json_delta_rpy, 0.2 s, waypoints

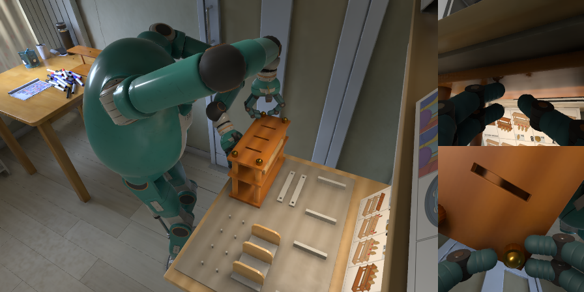R 414 -74 189, 0 2 -100, -100 -9 0, 23, tips 0 -20 129, 12 20 130, -12 19 131. L 360 -185 43, 47 -64 -61, 80 60 0, 12, tips 0 15 145, 12 -14 147, -12 -14 147. Base. Camera 323 -867 753, -6 75 -66, 100 4 -5

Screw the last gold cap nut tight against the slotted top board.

{"right": {"position": {"x": 0.5, "y": 0.7, "z": 0.0}, "rotation": {"roll": -0.3, "pitch": -0.4, "yaw": 29.5}, "thumb": {"thumb_x": 0.0, "thumb_y": -0.2, "thumb_z": 0.1}, "index": {"index_x": 0.0, "index_y": 0.1, "index_z": -0.1}, "middle": {"middle_x": 0.0, "middle_y": 0.1, "middle_z": -0.1}}, "left": {"position": {"x": -0.5, "y": 0.1, "z": -3.9}, "rotation": {"roll": 0.3, "pitch": 0.2, "yaw": 0.0}, "grip": 0.12, "thumb": {"thumb_x": 0.0, "thumb_y": -0.2, "thumb_z": -0.2}, "index": {"index_x": 0.0, "index_y": -4.2, "index_z": 2.1}, "middle": {"middle_x": 0.0, "middle_y": -0.3, "middle_z": 0.1}}, "base": {"forward": 0.0, "left": -0.1, "turn_left": 0.0}}
